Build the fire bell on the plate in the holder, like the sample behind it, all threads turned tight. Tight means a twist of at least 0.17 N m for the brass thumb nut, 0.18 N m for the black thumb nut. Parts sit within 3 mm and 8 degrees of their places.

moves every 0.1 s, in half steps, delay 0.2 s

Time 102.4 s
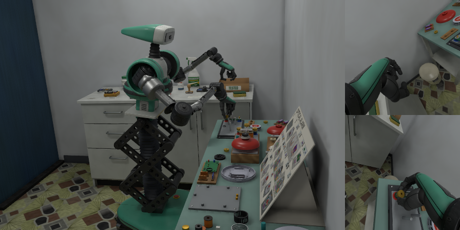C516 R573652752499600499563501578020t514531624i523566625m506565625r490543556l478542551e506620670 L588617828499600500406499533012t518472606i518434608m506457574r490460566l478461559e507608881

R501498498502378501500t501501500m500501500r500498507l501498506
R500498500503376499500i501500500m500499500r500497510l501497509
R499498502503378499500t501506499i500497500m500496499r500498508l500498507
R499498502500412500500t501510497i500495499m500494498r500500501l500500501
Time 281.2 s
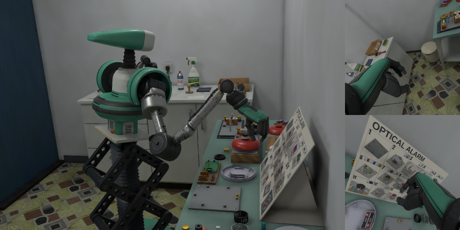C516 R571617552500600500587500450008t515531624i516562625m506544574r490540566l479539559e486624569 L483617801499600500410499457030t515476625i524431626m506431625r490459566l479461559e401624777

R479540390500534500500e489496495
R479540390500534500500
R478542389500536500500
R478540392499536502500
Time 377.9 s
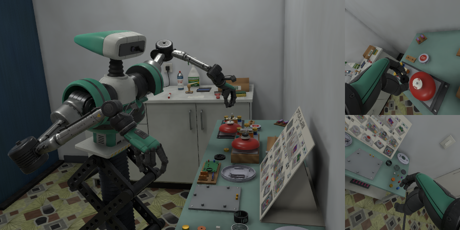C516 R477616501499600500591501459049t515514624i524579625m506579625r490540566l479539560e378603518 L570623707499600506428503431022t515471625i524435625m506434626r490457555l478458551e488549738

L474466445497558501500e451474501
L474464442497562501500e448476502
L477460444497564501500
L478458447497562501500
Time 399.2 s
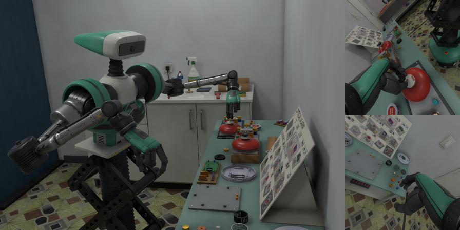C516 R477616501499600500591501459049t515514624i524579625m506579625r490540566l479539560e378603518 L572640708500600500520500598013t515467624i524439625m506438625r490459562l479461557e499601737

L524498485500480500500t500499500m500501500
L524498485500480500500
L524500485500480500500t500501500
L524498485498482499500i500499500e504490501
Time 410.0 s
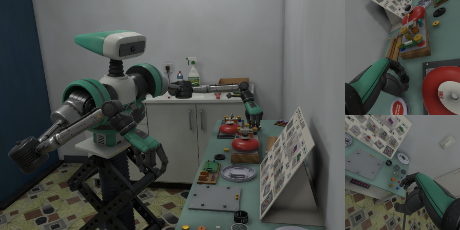C516 R477616501499600500591501459049t515514624i524579625m506579625r490540566l479539560e378603518 L596653697500600501469499595023t515471624i523432625m506434625r490458556l478458551e509599731

L471474512500492500500e466476530
L465470513500490500500e456518523
L454466522500488500500e446558517
L451460530500486500500t502492498i500505499m500503499r499499500e443568510
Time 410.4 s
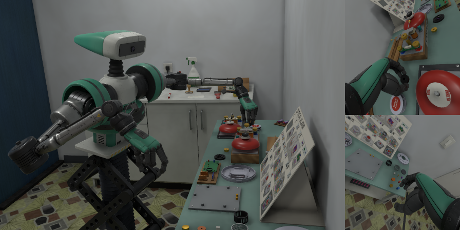C516 R477616501499600500591501459049t515514624i524579625m506579625r490540566l479539560e378603518 L590647699500600501463499593023t515471624i523432625m506434625r490458556l478458551e502595737

L443454534500484500500t502491498m500504499e440560508
L432446537501480503500t501490497r500499499e434550509
L436460534501480503500t501489497i499506499m500505499e441538506
L453488524501486503500
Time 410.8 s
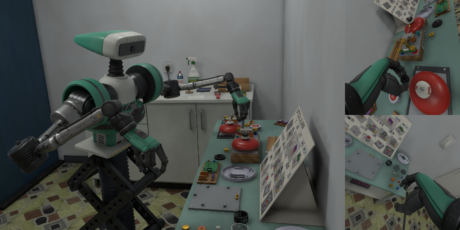C516 R477616501499600500591501459049t515514624i524579625m506579625r490540566l479539560e378603518 L579639704500600500454500589023t516471624i524433625m506434625r490458556l478458551e489608739

L475504512t501490498
hold
L500502500500500500500
hold
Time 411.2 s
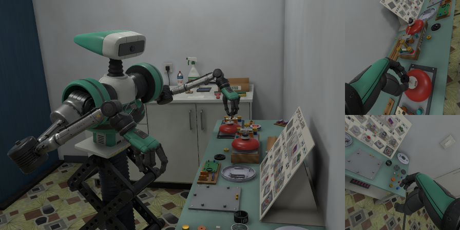C516 R477616501499600500591500459049t515514624i524579625m506579625r490540566l479539560e378603518 L571636709499600500447500585022t515471624i524433625m506434625r490457556l478458551e482612739

hold
L500504500
L500514500
L503520499
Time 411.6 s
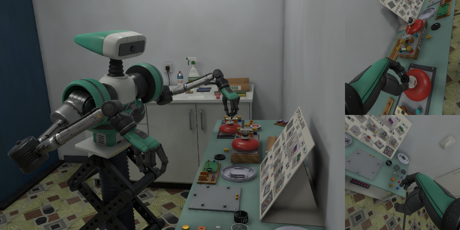C516 R477616501499600500591501459049t515514624i524579625m506579625r490540566l479539560e378603518 L571637709499600500447500585022t515471624i524433625m506434625r490457556l478458551e482612739

L503522499
L501518498
L500514500
L500510500
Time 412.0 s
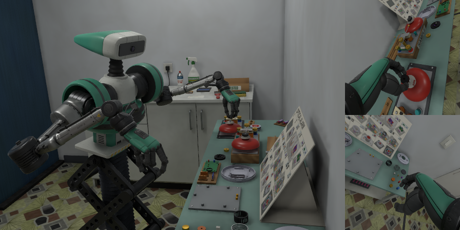C516 R477616501499600500591501459049t515514624i524579625m506579625r490540566l479539560e378603518 L571641709499600500447500585022t515471624i524433625m506434625r490457556l478458551e481613739

L500510500
L500510500
L500510500
L500506500
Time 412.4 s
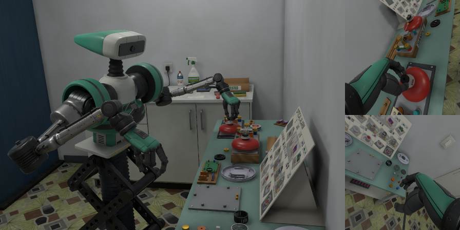C516 R477616501499600500591500459049t515514624i524579625m506579625r490540566l479539560e378603518 L571643709499600500447500585022t515471624i524433625m506435625r490457556l478458551e481613739

Lt501491498i499505499m500503499
L501502498t501489497
Lt501491497m500502499
hold
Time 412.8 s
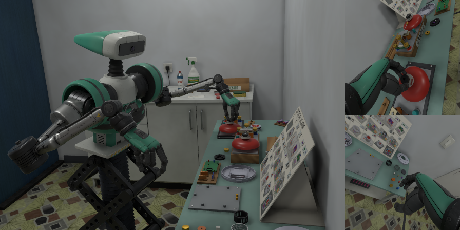C516 R477616501499600500591500459049t515514624i524579625m506579625r490540566l479539560e378603518 L571644709499600500447500585022t515471624i524433625m506435625r490457556l478458551e481614739

L500502500500528500500t501489497i499505499m500503499
L497502501500570500500t502487497i499506499
L498502499500600500500
L499502497500610500500
L498500499500588500500t501494498i500503499m500502499e571428494
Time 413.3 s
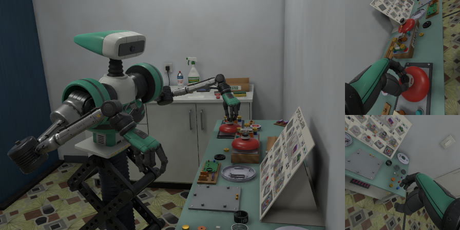C516 R477616501499600500591500459049t515514624i524579625m506579625r490540566l479539560e378603518 L571644709500600500474500597022t515471624i524433626m506435625r490457556l478458551e490608739

L499500502500546500500t499500500i500499500m500499500
L497502501500486500500t499501500i500499500m500498500
L497500501500426500500t500501500i500498500m500498500
L496502502500388500500t500501500i500497500m500497500e410576510
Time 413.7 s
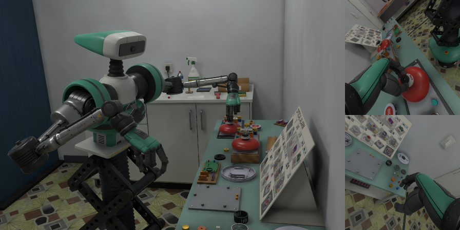C516 R477616501499600500591501459049t515514624i524579625m506579625r490540566l479539560e378603518 L571644709500600500522500598024t515472624i524432626m506435625r490457556l478458551e497600738

L498498503500376500500t501502500i500496500m500497500
L499496502500374500500t501502500i500498500
L500496500500374500500m500499500
L499498497501376498500m500499500r500500501l500500501
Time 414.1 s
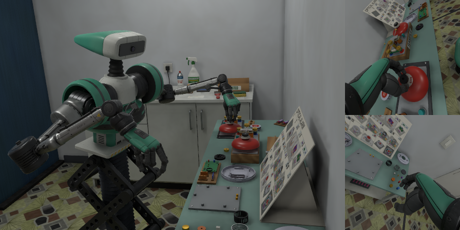C516 R477616501499600500591500459049t515514624i524579625m506579625r490540566l479539560e378603518 L571645709499600501450499586030t515475624i524429626m506431625r490457556l478458551e479614739

L499498497501376498500t500501500r500500503l501502503
L499498497501376498500r500501504l500501503
L501498498501376498500t499500500i500501500r500502506l501502505
L502500497501376498500t500496500i500506500m501504500r500502508l501501506
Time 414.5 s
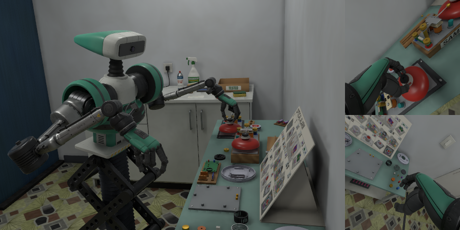C516 R477616501499600500591501459049t515514624i524579625m506579625r490540566l479539560e378603518 L570644709498600501404498528031t515476624i524429626m506430625r490457557l478459552e471618738

L504500498500376500500r500501506l501501505
L502498501501404498500t500496500i500506500m500504500
L501498503503448499500t500496500i500501500m500499500
L499500502502512501500t501497499i499502499m500501500
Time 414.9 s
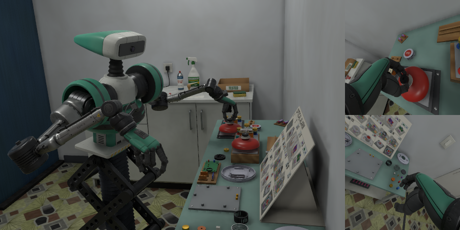C516 R477616501499600500591501459049t515514624i524579625m506579625r490540566l479539560e378603518 L571644708499600499422499437025t515473624i524433626m507432625r490460566l479461559e482619735

L500500500501574503500t502492498i499504499m500502499r500500498l500500498
L499500502501612503500t502489497i499506498m500505498r500500497e425504515
L498500503500624500500t500489497i499507498l501500497
L499500502498626499500t500489497i499508498m500504499r500500497
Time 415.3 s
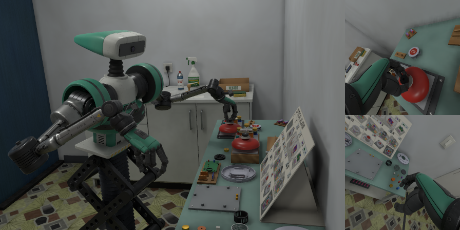C516 R477616501499600500591501459049t515514624i524579625m506579625r490540566l479539560e378603518 L571644708498600500412499453024t516472624i524434626m506433625r490460565l479461559e476619737

L499498502498626499500r500500497l501499497
L501498503498626499500t499490497r500500497
L501500503498624499500m500505499r500500497l500500498
L502498501498626499500r500500497l500500498
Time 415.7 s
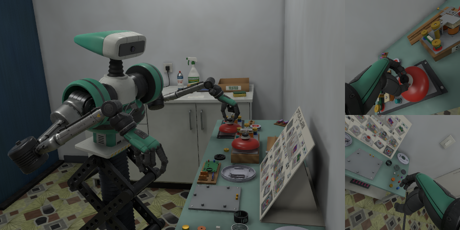C516 R477616501499600500591501459049t515514624i524579625m506579625r490540566l479539560e378603518 L571644708498600501404498527023t516471624i524433626m506434625r490460562l479460556e471618738

L500498500498626499500
L500498500497626501500r500499498l500499498
L500498500499626502500t500490498
L502498501500596500500t500495499i500503499m500502499
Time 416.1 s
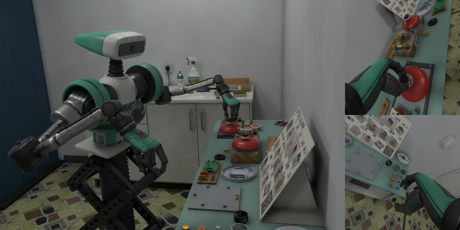C516 R477616501499600500591500459049t515514624i524579625m506579625r490540566l479539560e378603518 L571644709500600501459499591022t515471624i524434626m506434625r491460559l479460553e483611740

L501496503500550500500t501499500i500499500m500499500r500501501l500501501
L499498502500486500500t500501500i500499500m500499500e488508504
L497500501500426500500t500502500i500498500m500498500
L497500501500388500500t500502500i500498500m500498500
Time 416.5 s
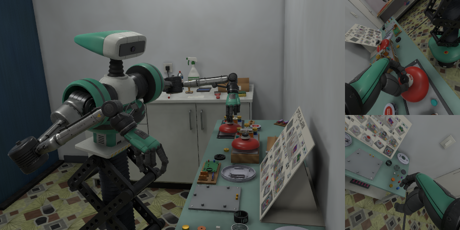C516 R477616501499600500591501459049t515514624i524579625m506579625r490540566l479539560e378603518 L571644709499600501522500597024t516472624i524433626m506433625r491459558l479459552e498598738

L499498502500376500500t500502500i500497500m500497500e398572505
L499498502501374498500i500497500r500500501l500500501
L500498500501374498500r500500502l500500502
L498498499501376498500t500502500m500499500r500500503l500500503
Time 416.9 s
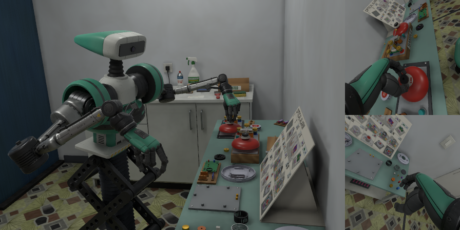C516 R477616501499600500591500459049t515514624i524579625m506579625r490540566l479539560e378603518 L571644709498600501449499586030t515475624i524430626m506430625r491460559l478460553e479613740

L499498497499376497500r500500504l501501504
L499500497499376497500l501501504
L501500498500376500500i500502500r499500504l500500504
L502498497500376500500t500496500i500506500m500505500l500500502
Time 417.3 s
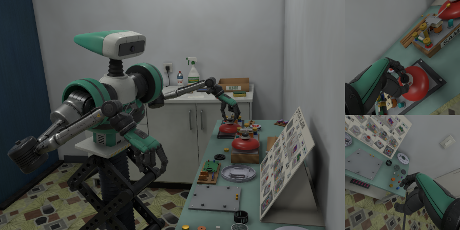C516 R477616501499600500591501459049t515514624i524579625m506579625r490540566l479539560e378603518 L570644709499600500401499517033t515476624i524429626m507429625r491460563l479461557e470617738

L504498498502376501500e583482495
L503498499503404499500t500496500i500506500m500505500
L501498503503448499500t500497500i499501499m500499500
L497500501502512501500t501498499i499502499m500501499
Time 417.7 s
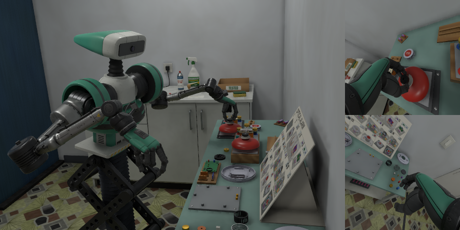C516 R477616501499600500591500459049t515514624i524579625m506579625r490540566l479539560e378603518 L571644708499600499422499437026t515474624i524433626m507433625r490460566l479461560e483616737

L497502501501574503500t502493499i499504499m500503499r500499498l500499498
L499502502501612503500t502488497i499507498m500506498r500500497l501500497e422510513
L499500502500624500500t500489497i499508498l501500497
L499500502500626500500t499489497i499509498m499505498r500500497l501499497
